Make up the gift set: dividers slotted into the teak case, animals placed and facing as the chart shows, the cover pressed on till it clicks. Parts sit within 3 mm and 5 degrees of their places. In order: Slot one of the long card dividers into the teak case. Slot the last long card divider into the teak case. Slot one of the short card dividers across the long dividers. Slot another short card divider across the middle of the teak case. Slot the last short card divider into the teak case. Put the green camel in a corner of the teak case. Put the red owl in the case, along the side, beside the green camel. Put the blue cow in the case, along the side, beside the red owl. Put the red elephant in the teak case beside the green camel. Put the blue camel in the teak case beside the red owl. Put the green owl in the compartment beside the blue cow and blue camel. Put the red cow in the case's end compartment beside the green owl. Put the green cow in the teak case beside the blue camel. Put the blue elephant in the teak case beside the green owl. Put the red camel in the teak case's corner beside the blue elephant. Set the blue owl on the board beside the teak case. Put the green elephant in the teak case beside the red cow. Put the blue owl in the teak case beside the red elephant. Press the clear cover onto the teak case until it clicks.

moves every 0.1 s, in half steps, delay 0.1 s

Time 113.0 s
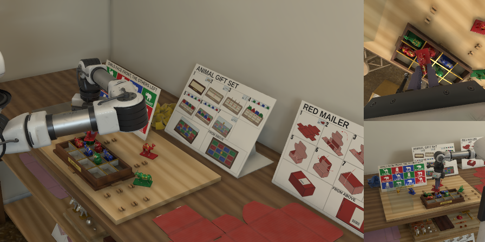C527 R436700615496600500600504499015e477640532

R568502401499430496500e502520380
R563504409501436496500e493524390
R548512430502450498500
R533522450500466498500
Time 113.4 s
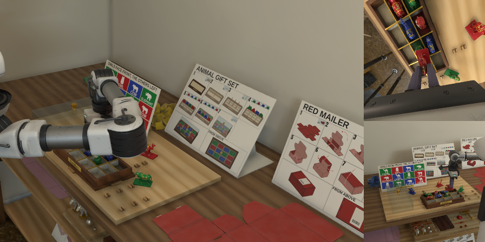C527 R451700594499600500588501548015e477644506

R518534475500482498500
R507538491
R502528498500498500500
R500516500
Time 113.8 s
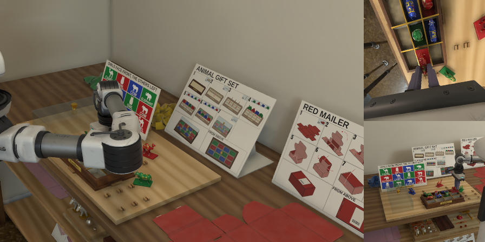C527 R455707587500600500579500562015e476648498

R500508500
hold
hold
hold
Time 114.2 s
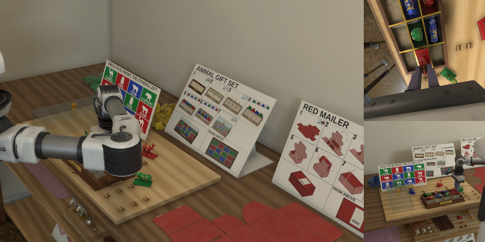C527 R456709587500600500578500562015e476649498

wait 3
R500506500
R500512500
R500512500
R500512500
R500514498
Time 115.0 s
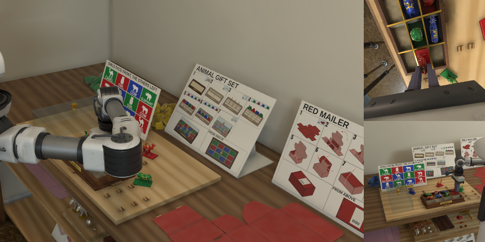C527 R456711587500600500578500562015e476650498

R498518500
R500520500
R500520500
R500516500
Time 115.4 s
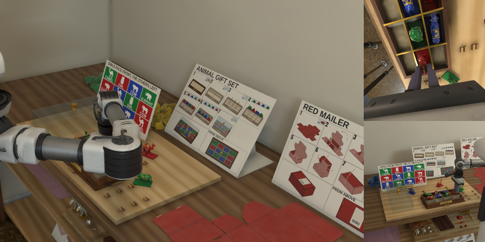C527 R456715587500600500578500562015e476652498

R500510500
R500504500
hold
hold
R500500500
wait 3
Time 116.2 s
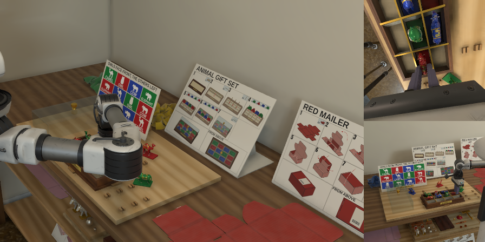C527 R456717587500600500578500562015e476653498

R500500500500500500510
R500500500500500500507
hold
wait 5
R500494500
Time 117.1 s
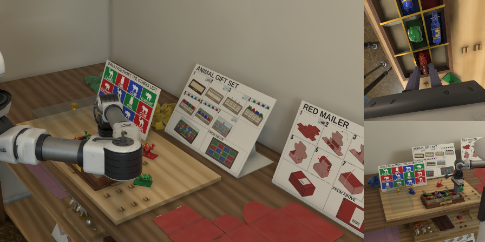C527 R456717587500600500578500562022e476653498

R500484500500500500509
R502468500
R506456499500496500500
R524458496500486500500
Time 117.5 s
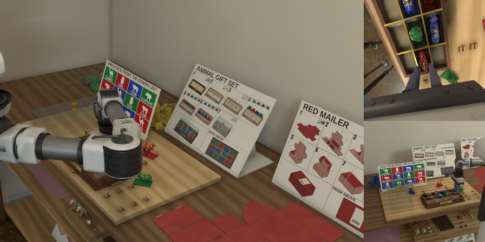C527 R456712587500600500578500563026e476651498

R543470491500474500500
R569484489500456500500
R591496486500442500500
R599502485500438498500
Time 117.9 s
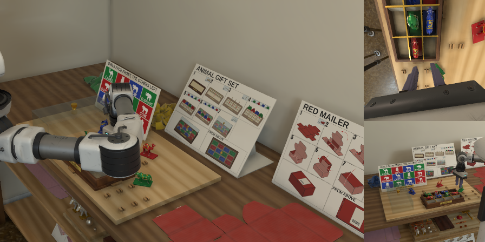C527 R467706585500600500559500580031e475648494

R593506486500442498500
R571514489500454500500
R549522490500468500500
R526520496500482498500
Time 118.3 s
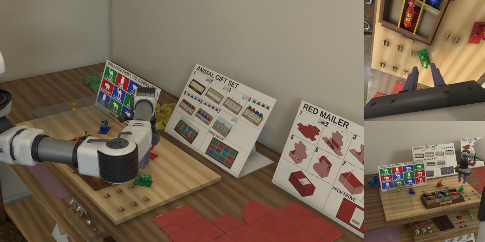C527 R485708582499600500525500597031e474650492

R508514499
R500508500
R500504500
hold
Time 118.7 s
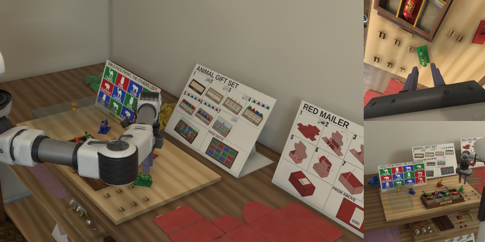C527 R487711582500600500520500598031e474651491

hold
R498508500
R496516501
R496528501
R498536500
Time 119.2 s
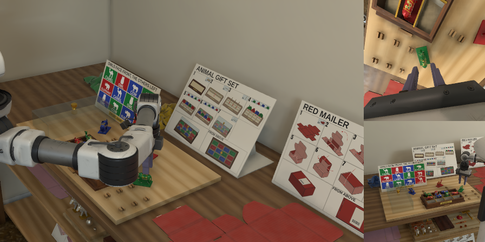C527 R487713582500600500520500598031e474652491

R500532500
R500522500
R500510500
hold
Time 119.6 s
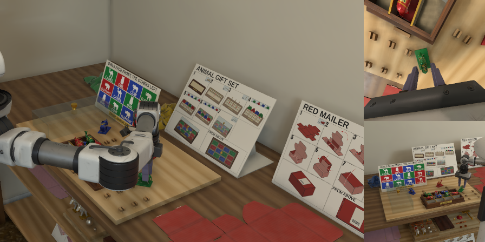C527 R487719582500600500520500598031e474655492

hold
R500500500500500500469
hold
hold
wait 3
